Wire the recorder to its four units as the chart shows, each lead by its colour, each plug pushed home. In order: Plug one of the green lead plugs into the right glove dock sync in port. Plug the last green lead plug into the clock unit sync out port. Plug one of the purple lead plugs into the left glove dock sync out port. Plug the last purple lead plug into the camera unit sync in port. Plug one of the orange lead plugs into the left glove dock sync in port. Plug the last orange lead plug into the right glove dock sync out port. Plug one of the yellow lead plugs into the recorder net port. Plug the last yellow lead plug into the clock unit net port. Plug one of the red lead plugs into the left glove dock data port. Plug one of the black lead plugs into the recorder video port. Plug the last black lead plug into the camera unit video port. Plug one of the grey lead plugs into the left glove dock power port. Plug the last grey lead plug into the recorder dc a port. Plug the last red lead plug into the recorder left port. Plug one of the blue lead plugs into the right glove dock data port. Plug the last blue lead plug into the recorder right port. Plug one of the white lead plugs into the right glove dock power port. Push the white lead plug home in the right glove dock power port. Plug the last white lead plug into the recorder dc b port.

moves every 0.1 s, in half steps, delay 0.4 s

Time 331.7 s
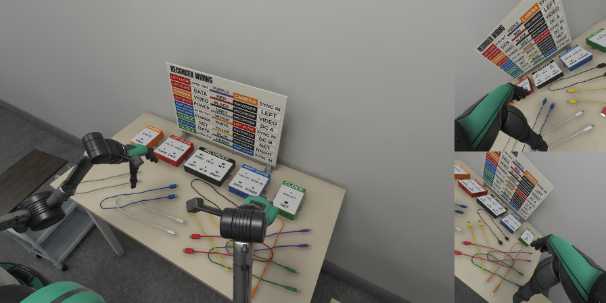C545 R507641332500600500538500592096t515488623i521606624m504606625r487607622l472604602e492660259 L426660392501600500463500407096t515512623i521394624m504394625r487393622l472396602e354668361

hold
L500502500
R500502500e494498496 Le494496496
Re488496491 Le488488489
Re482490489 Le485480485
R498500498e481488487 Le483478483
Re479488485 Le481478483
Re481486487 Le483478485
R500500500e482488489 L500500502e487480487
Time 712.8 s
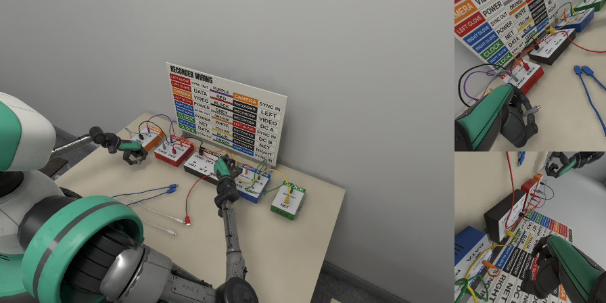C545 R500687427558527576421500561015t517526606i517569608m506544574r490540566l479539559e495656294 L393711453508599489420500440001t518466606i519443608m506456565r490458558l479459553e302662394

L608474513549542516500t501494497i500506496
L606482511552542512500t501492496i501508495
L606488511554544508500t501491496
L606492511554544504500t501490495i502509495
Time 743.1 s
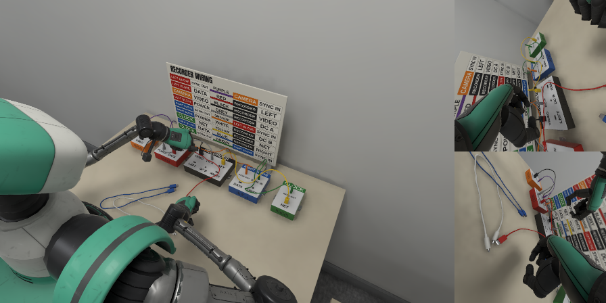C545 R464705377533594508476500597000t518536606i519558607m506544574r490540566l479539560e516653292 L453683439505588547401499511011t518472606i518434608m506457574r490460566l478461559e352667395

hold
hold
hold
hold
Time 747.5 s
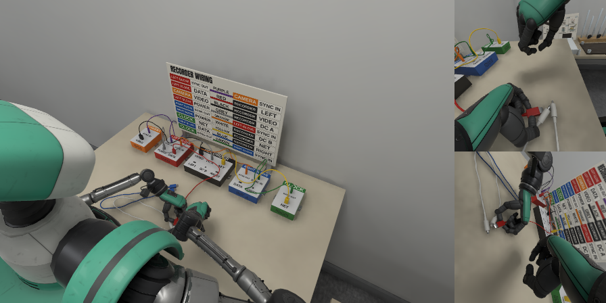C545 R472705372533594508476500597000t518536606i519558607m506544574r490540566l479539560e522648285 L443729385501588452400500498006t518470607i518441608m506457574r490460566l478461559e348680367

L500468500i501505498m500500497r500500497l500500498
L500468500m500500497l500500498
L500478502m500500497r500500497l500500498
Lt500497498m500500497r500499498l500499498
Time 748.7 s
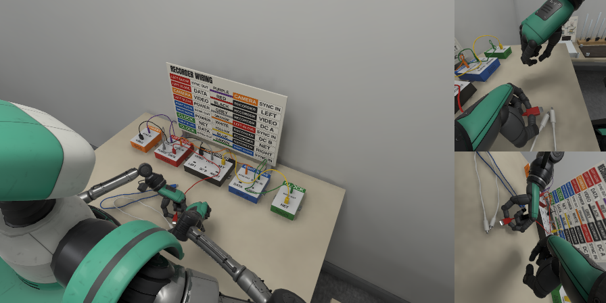C545 R472705372533594508476500597000t518536606i519558607m506544574r490540566l479539560e522648285 L444715387501590456400500499005t518468607i518441609m506456566r490459559l478459553e347679371

R506470536507488482500 L514474593564522493500t500495497m500500499
R513446571512478464500 L514482593564522491500t500494497i502509496
R518450597518472453500 L514488595563520487500t500493496i501510495
R521468607522468449500e491504568 L512492595563520485500t500492496i501511494
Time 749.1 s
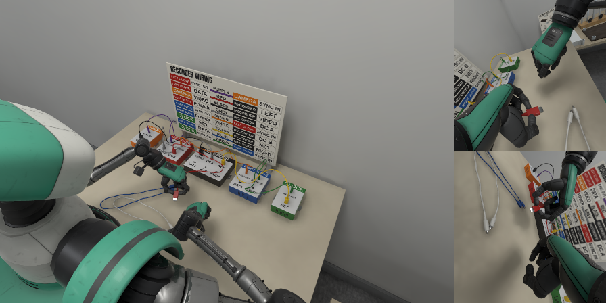C545 R472705372534594508476500597000t518536606i519558607m506544574r490540566l479539560e522648285 L446699401499599484400501509005t518468607i518441609m506455564r490458557l478459552e350674380

R521482609526466449500e489502560 L512494593563520483500t500490495i501512493
R523486609528466451500e490502550 L514494593563522481500t500489494
R523490607532466453500e488504540 L514496593561522477500
R523492609536466454500e486504535 L512498591559522475500
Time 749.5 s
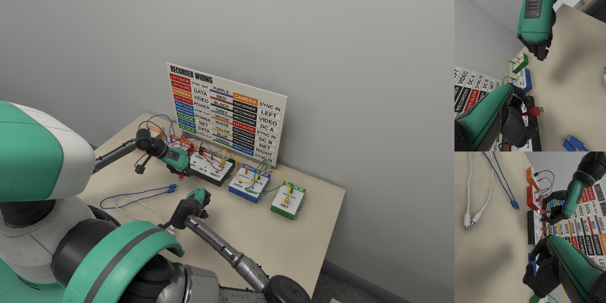C545 R475697384550584520464500593000t518536606i519558607m506544574r490540566l479539560e521650294 L449695422507596528403500524005t518468607i519441609m506455563r490457556l478458551e349670387

R523492609540466456500e485508531 L512504587557522472500i503513493
R523496607542466458500e479516529 L513508581551520472500
R522504599542468464500e473526527 L506510554533510481500
R518510587535470470500
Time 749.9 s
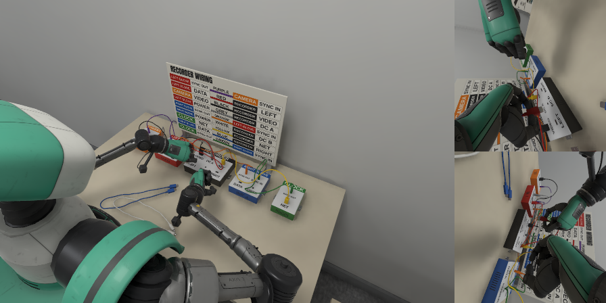C545 R482692411569553550441500581000t518536606i519558607m506544574r490540566l479539560e518650307 L454693445529569566408500540005t518468607i518441609m506455563r490457556l478458551e344667389

R510512550521480481500
R505508516 Lt500493496i498509495l500500499
L498498498t500496497i498507496
hold
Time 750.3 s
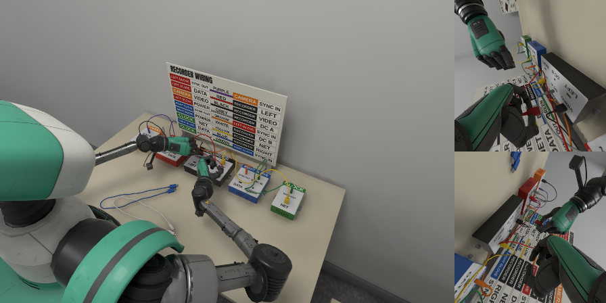C545 R486689431567519572427499568000t518536606i519558607m506544574r490540566l479539560e515653312 L456693459544543578413500549005t518468607i521441609m506455563r490457556l478458551e343665392

R500500500 Li501507496
hold
hold
L498534490498500500500
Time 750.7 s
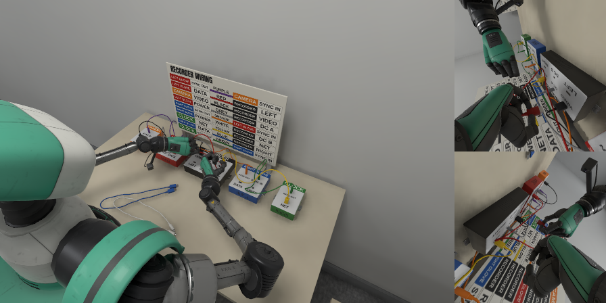C545 R488690438561507579421500561000t518536606i519558607m506544574r490540566l479539560e512656314 L456693459545542579413500549005t518468607i518441609m506455563r490457556l478458551e343665391

L499566484494500498500
L499574484t500495497
L500554494498500498500t500496498
L500538496498502498500
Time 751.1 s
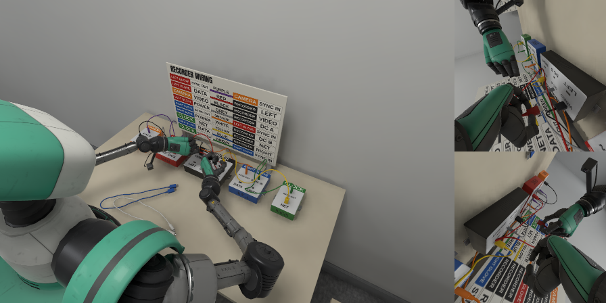C545 R488690438561507579421500561000t518536606i519558607m506544574r490540566l479539560e512656314 L456693459545542579413500549005t518468607i518440609m506455563r490457556l478458550e343665391

L500524500
hold
L500504500
hold
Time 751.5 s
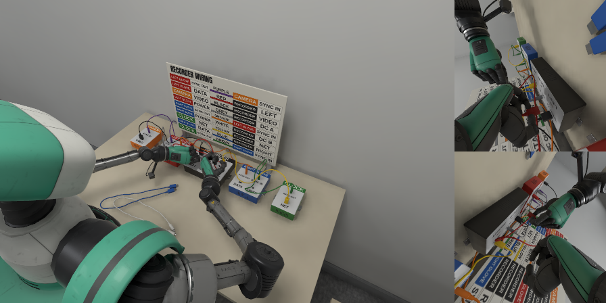C545 R488691438561507579421500561000t518536606i519558607m506544574r490540566l479539560e512656314 L456706456545544578413502549005t518468607i518440609m506455563r490457556l478458550e343666390

hold
L500500498502500504500
L498502498502500506500
L498502500
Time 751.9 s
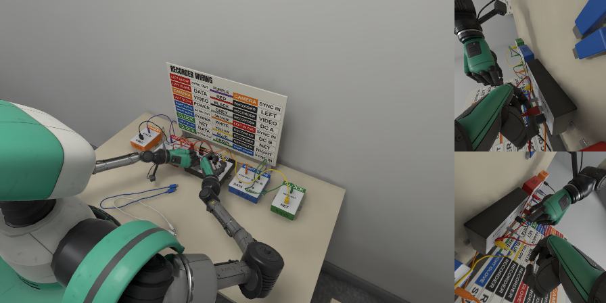C545 R488690438561507579421500561000t518536606i519558607m506544574r490540566l479539560e512656314 L456709456546544577413503550005t518468607i518441609m506455563r490457556l478458550e344666391

L500504500
L500508500
L500510498
L500508498
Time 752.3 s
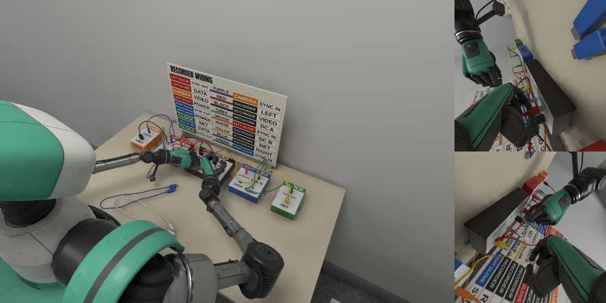C545 R488691438561507579421500561000t518536606i519558607m506544574r490540566l479539560e512656314 L456709456545545577413501550005t518468607i518441609m506455563r490457556l478458550e344666391

Lt500494497i502508496
Lt500493496i502509495
Lt501492496i502510495
Lt501491496i502511494
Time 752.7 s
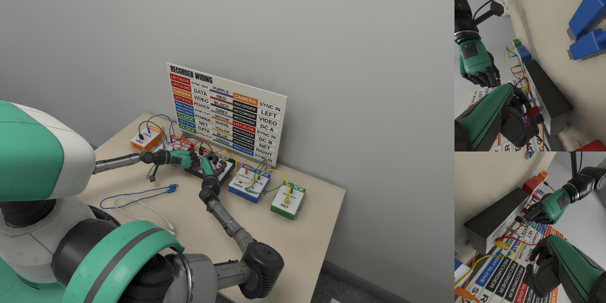C545 R488690438561507579421500561000t518536606i519558607m506544574r490540566l479539560e512656314 L456710456545545577413501550005t518468607i518440609m506455563r490457556l478458550e344666391

Lt501488494i502514492l501500501
L498506502496500494500t502483491i503518489
L498508502493500488500t502483490i504519488
L498510502494500490500
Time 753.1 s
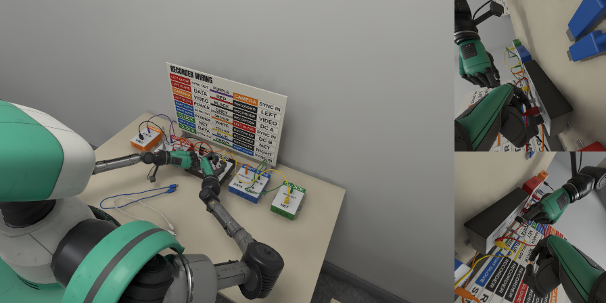C545 R488690438561507579421500561000t518536606i519558607m506544574r490540566l479539560e512656314 L456711456545545577413501550005t518468607i518440609m506455563r490457556l478458550e345666391

L498514500
L498516500
L498518500
L498520500
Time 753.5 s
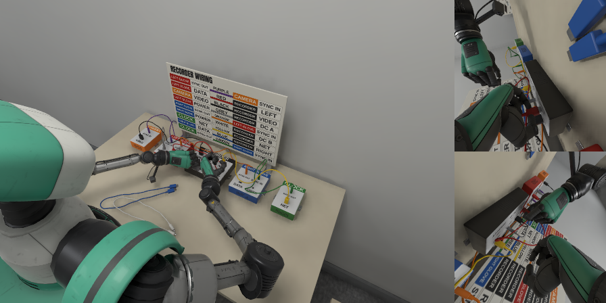C545 R488690438561507579421500561000t518536606i519558607m506544574r490540566l479539560e512656314 L456711456546545576413505549005t517468607i518440609m506455563r489457556l478458551e345667390

L498520500
hold
L498514498
hold
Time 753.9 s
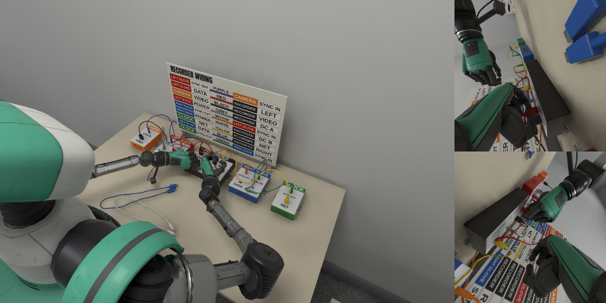C545 R488690438561507579421500561000t518536606i519558607m506544574r490540566l479539560e512656314 L455712456547544576413508549005t516467606i518440609m506455563r489457556l478458551e346669388

hold
L500510498496502496500
L500510500496502494500
L498514498496500496500
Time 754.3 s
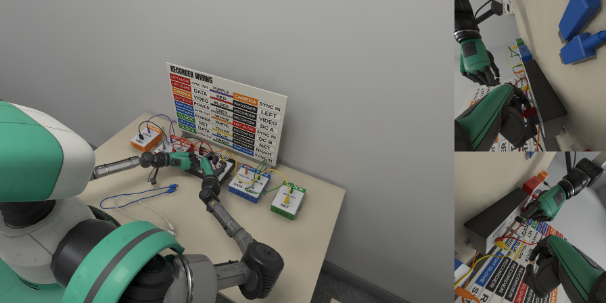C545 R488690438561507579421500561000t518536606i519558607m506544574r490540566l479539560e512656314 L455714456547544576413507549005t515467606i518440609m506455563r489457556l478458551e347669387

L498516498
L500516498t506483491
L500516500500500500500
hold
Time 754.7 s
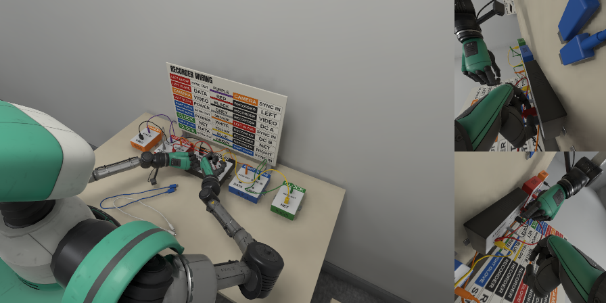C545 R487690438561507579421500561000t518536606i519558607m506544574r490540566l479539560e512656314 L455714456549544575414511550005t515467606i518440609m506455563r489457556l478458551e348671385

hold
R522488491492500508500 L500506498t505487494i503515491
R541474482483500513500 L500500498t502495498i501506497
R535476485485500511500 L500500498t499501500i499500500
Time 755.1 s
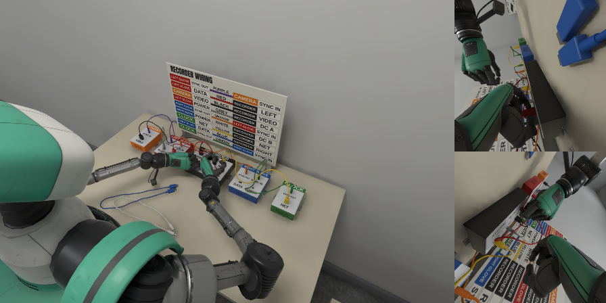C545 R487690437561507579421500561000t518536606i519558607m506544574r490540566l479539560e512656314 L456714456549544576414511549005t515467606i518440609m506455563r489457556l478458551e349672384

L498498496t499502500i498498500
L493480488500498502500t499502500i499497500
R500498500 L487464475500494504500t500503500i500497500
L487460471500494504500t500506501i499493499m500501502r500501501l500501501e451460528
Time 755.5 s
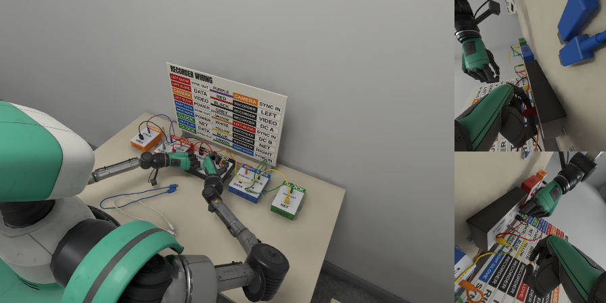C545 R492687435561516578421500561000t518536606i519558607m506544574r490540566l479539560e517650310 L455714456549544575414511549005t516467606i519440609m506455563r489457556l478458551e348671385

L491468480498492502500t501505500m500501505r500501502l501502503e476494493
L497474486494490504500t502502500m500502507r500502506l501502505e499526466
L496474494496488504500t502500499m500501507r500501504
L492476494496488504500i500500499m500500506r501502504
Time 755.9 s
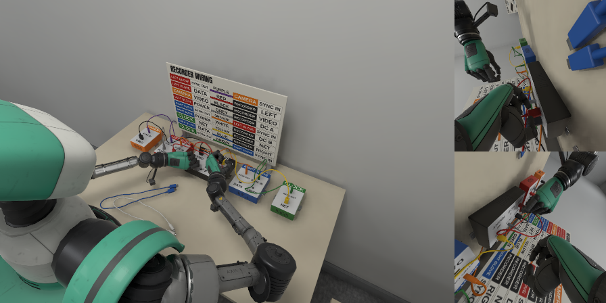C545 R493687435560518578421500561000t518536606i519558607m506544574r490540566l479539560e517650310 L454709453546545576412509547010t515471607i518437609m506455563r489457556l478458551e340665390

L490476494496488504500r501502503l500500502
R500500500 L492476494496488504500m500500503r500501503
L494476492496488504500l500500502
L491466484490486508500m500500501r500500502l500500502
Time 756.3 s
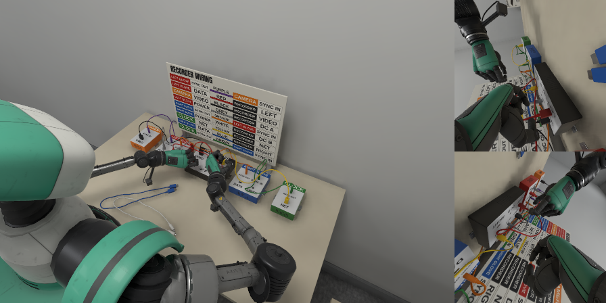C545 R493687435560518578421500561000t518536606i519558607m506544574r490540566l479539560e517650310 L453704450541548578410509542015t516474606i517432608m506457570r490459561l479461556e340671382

L483446467475480513500r500500502
L474434455461476518500r500499501
L468440447453476518500r500499501l501500501
L468450445449480516500
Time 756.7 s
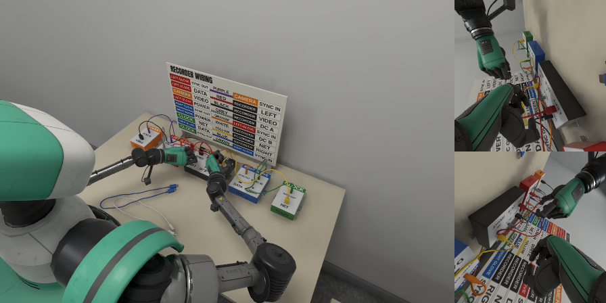C545 R493687435560518578421500561000t518536606i519558607m506544574r490540566l479539560e517650310 L451699449533552579406508534015t517474606i517432607m506457574r490461564l478461558e343675375

L470456447447482514500
L476466457457486512500
L489482476476494507500
hold
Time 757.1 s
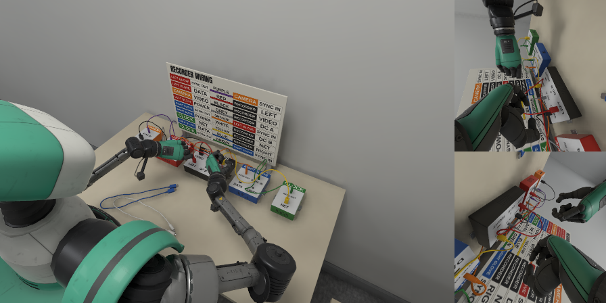C545 R493687435560517578421500561000t518536606i519558607m506544574r490540566l479539560e517650310 L445688439515574566402503518015t517474606i517432607m506457574r490460566l479461559e348678374

L500500498
hold
L490512492500492500500t501495500i501505500
L471540477500474500500t501490500i501510500
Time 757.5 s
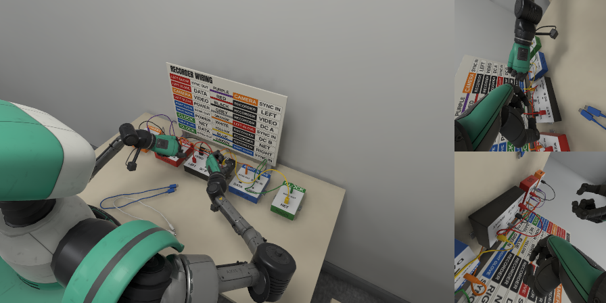C545 R493687435560518578421500561000t518536606i519558607m506544574r490540566l479539560e517650310 L440683432505588548400500510015t517474606i517432607m506457574r490460566l479461560e351677376

L454564462500460500500t501497499i501503499m500500499r500500499
L446574456500456500500t500502500i500501500m499500500r499500500
L450578460500458500500t500501500i500503500
L457586466500462502500i500504501m500500501
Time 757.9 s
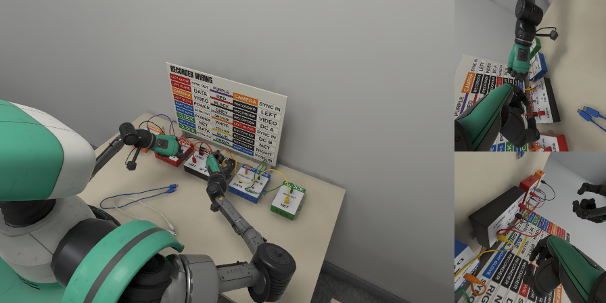C545 R493687435560518578421500561000t518536606i519558607m506544574r490540566l479539560e517650310 L439685431503588547400500506011t517472606i518434608m506457574r490460566l479461560e348678372

L467586473502470502500t500496500i500504500e487508419
L479580481502480502500t500496500e493504438
L488560489500490500500t500496500r501500500e498500460
L494532496500496500500t500498500e499498484
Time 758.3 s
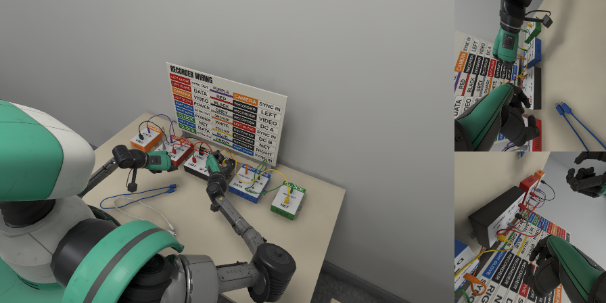C545 R493687435560517578421500561000t518536606i519558607m506544574r490540566l479539560e517650310 L428700422490589545403501476007t517470606i518439608m506457574r490460566l479461560e341682354

Lt501495497i502507497m500500498r500500498l500500498
Lt500501500i500501500m500499500r499500500l500501500
Lt500499499i500502499r499500500l500501500
L498508506504500502500t500501502i499497502m500500501r500500501l500500501
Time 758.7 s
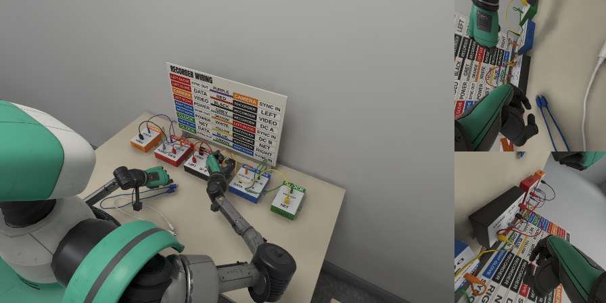C545 R493687435560518578421500561000t518536606i519558607m506544574r490540566l479539560e517650310 L424714419484588544406500465002t518466606i518441608m506457574r490460566l479461560e340682346

L491528518514500507500t500500501
L489546526518500507500
L489550522514500505500
L493542516510500502500
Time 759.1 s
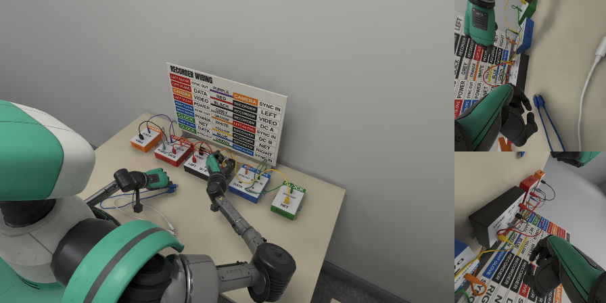C545 R493687435560518578421500561000t518536606i519558607m506544574r490540566l479539560e517650310 L424715419483588544407500464000t518464605i519444607m506456574r490460566l479462559e340682345

L496532508
L500522500
L502510492
L507502486
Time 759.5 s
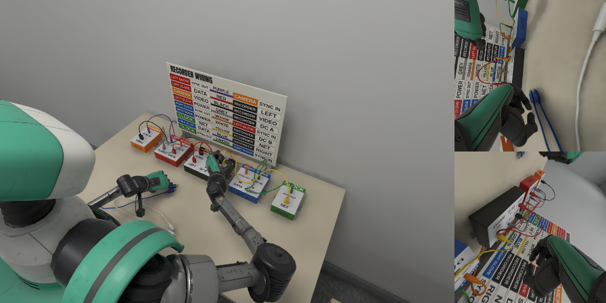C545 R493687435560518578421500561000t518536606i519558607m506544574r490540566l479539560e517650310 L421723424480583552407500464000t518464606i519442608m506456574r490460566l478461560e339682344

L507500482
L509500476
L511500470
L513500467i500500499
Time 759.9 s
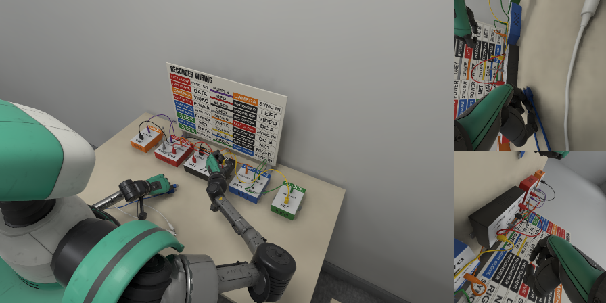C545 R493687435560518578421500561000t518536606i519558607m506544574r490540566l479539560e517650310 L421727424480582554407500464000t518464606i519442608m506456574r490460566l478461560e340682343

L514500465500500502500
L514500463
L514500465
L511496472i500500501e498500492
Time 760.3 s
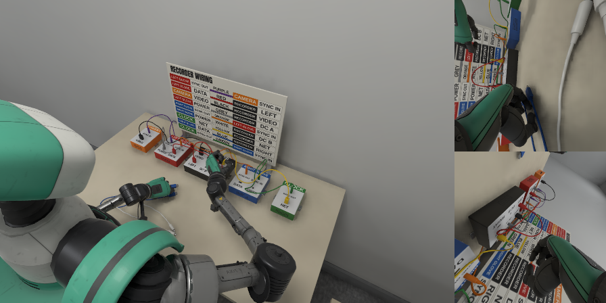C545 R493687435560518578421500561000t518536606i519558607m506544574r490540566l479539560e517650310 L424727419480582554407501464000t518464606i519442608m506456574r490460566l478461560e341682339

L504486490e494500506
L500470504496500498500
L500448504486500493500
L502432494478500491500
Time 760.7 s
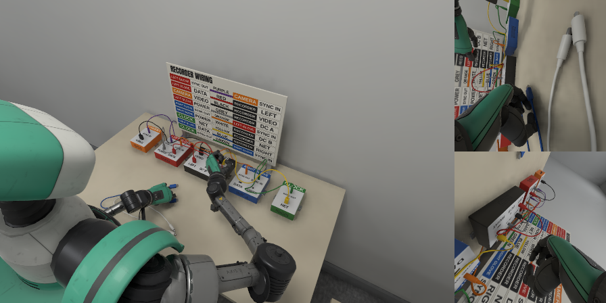C545 R493687435560518578421500561000t518536606i519558607m506544574r490540566l479539560e517650310 L426727411479582554407500464000t518464606i519443607m506456574r490460566l478461560e342682334

L505426484476500491500
L507430480476500491500
L509440480476500491500
L507456486482500493500
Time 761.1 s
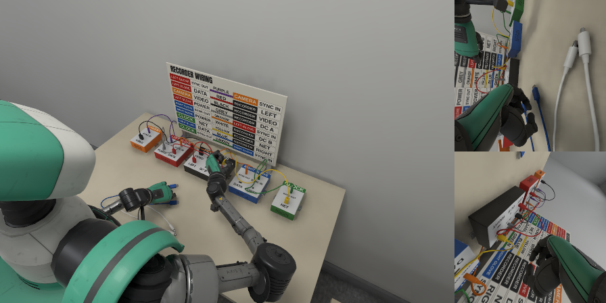C545 R493687435560518578421500561000t518536606i519558607m506544574r490540566l479539560e517650310 L427720411482585549407500464000t518464606i519443608m506457574r490460566l478461560e341682338

L504476494
L500494498496500500500
hold
hold
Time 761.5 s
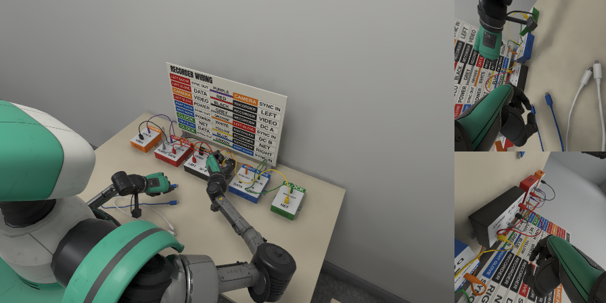C545 R493687435560517578421500561000t518536606i519558607m506544574r490540566l479539560e517650310 L428708407487592536407500464000t518464606i519443608m506457574r490460566l478461560e342683340

L498502502488478493500t500505501i499495500e510502500
L498506504477458487500t499510501i498489500e509502512
L498508506471446483500e509502514
L498508506473446481500t499507501e504500510
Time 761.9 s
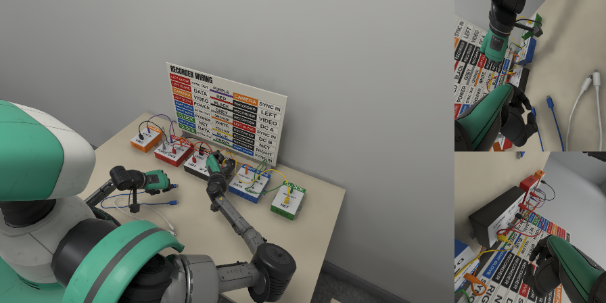C545 R493687435560518578421500561000t518536606i519558607m506544574r490540566l479539560e517650310 L428705406488594532407500464000t518464606i519443608m506457574r490460566l478461560e344683341

L498508504475446477500t500503499i500497499e498500502
L498508504477446475500e498500490
L496510502479446471500e497500482
L498510502483448469500e493498476
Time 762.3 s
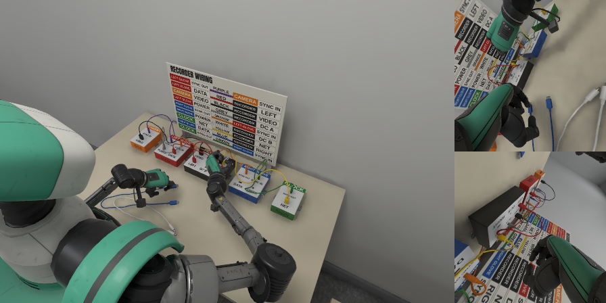C545 R493687435560518578421500561000t518536606i519558607m506544574r490540566l479539560e517650310 L428707406490599513420500439013t517473607i517433608m506457574r490460566l478461560e346684343

L496512502485448469500e485496477
L498512502489446470500e481492477
L498518502491446468500e481490469
L498524502495446466500e484490463
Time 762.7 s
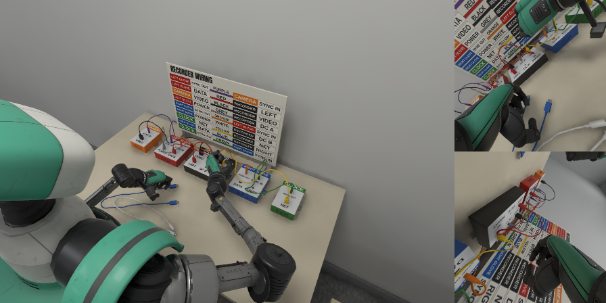C545 R493687435560518578421500561000t518536606i519558607m506544574r490540566l479539560e517650310 L428709406507600496449500414016t517475606i517431607m506457574r490460566l478461560e344683340

L498538502497448466500e486490461
L498548500501452468500e485492469
L500536500501470480500e491494484
L500516500500488492500e496498494
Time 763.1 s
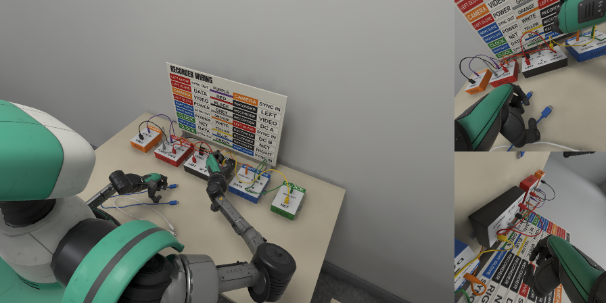C545 R493687435560517578421500561000t518536606i519558607m506544574r490540566l479539560e517650310 L429711406528596494479500402016t517475606i517431607m506457574r490460566l478461560e342682336

Le500498498
hold
L502502500
L518518501e512506511
